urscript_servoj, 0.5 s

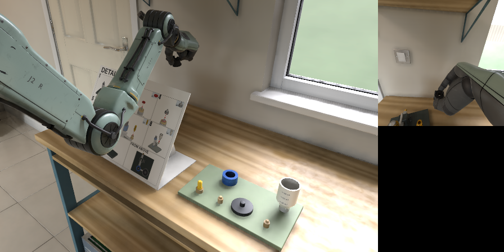R joints -19 31 98 4 -71 36, 760 289 291, 25 53 -81, 97 -14 20, 12, tips 19 34 148, 21 76 150, 8 54 76, -13 51 68. Torso joints 692. Camera 85 -442 565, 62 61 -49, 71 -71 2
servoj([-0.3248, 0.5409, 1.7093, 0.0713, -1.2377, 0.6337])
rq_move(228)
set_thumb([0.019, 0.034, 0.148])
set_index([0.021, 0.076, 0.150])
set_middle([0.008, 0.054, 0.076])
set_ring([-0.013, 0.051, 0.068])
set_torso([0.692])

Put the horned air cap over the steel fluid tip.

servoj([-0.4228, 0.6395, 1.5002, 0.2612, -1.2381, 0.4990])
rq_move(255)
set_thumb([0.020, 0.044, 0.146])
set_index([0.022, 0.067, 0.148])
set_ring([-0.013, 0.050, 0.068])
